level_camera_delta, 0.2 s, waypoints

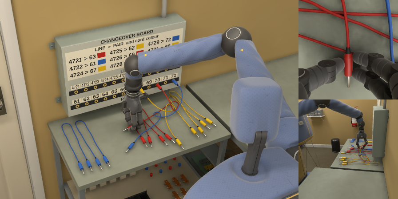R -43 1289 1522, -3 100 1, 53 2 -85, 12, tips 0 -18 177, 15 16 176, -15 17 178. Base. Camera 1312, 2 60 80, 100 -3 0

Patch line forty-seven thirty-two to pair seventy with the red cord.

R500507499500499501488t500511495i500493499m500490496 B500500500
